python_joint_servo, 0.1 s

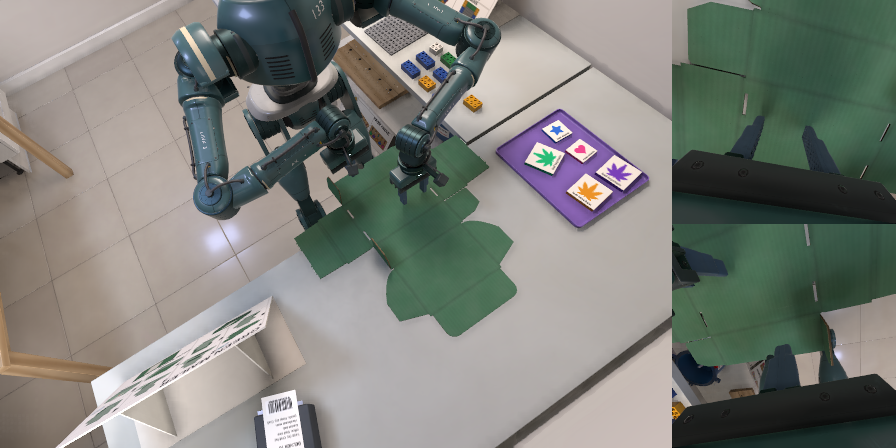R joints 71 25 -84 120 73 -91 92, 332 -19 888, 2 11 -99, 2 -99 -11, 0. L joints 73 30 -89 99 70 -83 71, 457 89 834, 8 -1 -100, 2 -100 1, 54. Torso joints 380. Base. Camera 874 -247 1765, -44 11 -89, 51 85 -14
right.servo_j([1.243, 0.431, -1.459, 2.093, 1.270, -1.584, 1.611])
right.gripper.move(0.000)
left.servo_j([1.277, 0.517, -1.556, 1.722, 1.224, -1.441, 1.242])
left.gripper.move(0.054)
torso.move(0.380)
base.move(0.000, 0.000, 0.000)

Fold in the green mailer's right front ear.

right.servo_j([1.253, 0.387, -1.489, 2.019, 1.231, -1.597, 1.586])
right.gripper.move(0.040)
left.servo_j([1.257, 0.652, -1.486, 1.722, 1.304, -1.358, 1.092])
left.gripper.move(0.014)
